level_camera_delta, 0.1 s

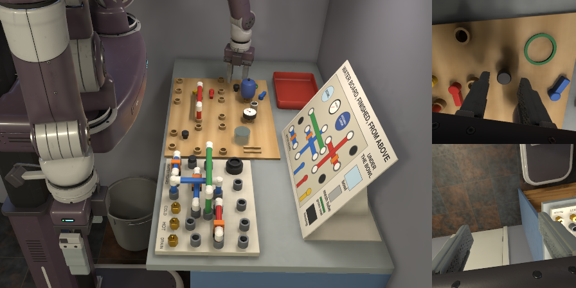R -193 581 449, 0 100 0, -2 0 100, 94. L 101 772 1302, -1 100 0, 97 1 -25, 41. Base. Camera 828, 2 63 77, 100 -4 0

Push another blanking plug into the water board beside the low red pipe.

R500500500 L500515500500500500500 B500500500
